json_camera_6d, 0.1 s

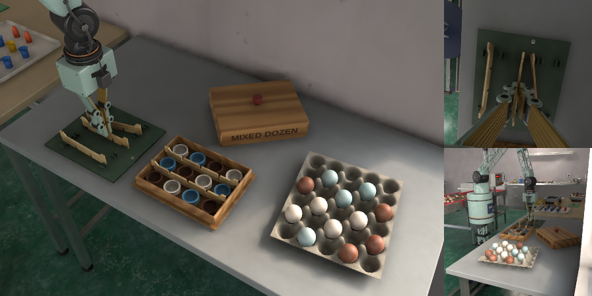R -335 -58 1212, 0 69 72, 53 -61 59, 3. Base. Camera 876, 1 -69 -72
{"arm": {"position": [-0.335, -0.058, 1.212], "rotation": [-0.849, -0.384, 0.363, 0.529, -0.610, 0.590], "gripper": 0.003}, "base": [0.000, 0.000, 0.000]}

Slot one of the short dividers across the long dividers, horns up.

{"arm": {"position": [-0.335, -0.064, 1.206], "rotation": [-0.849, -0.384, 0.363, 0.529, -0.611, 0.589], "gripper": 0.000}, "base": [0.000, 0.000, 0.000]}
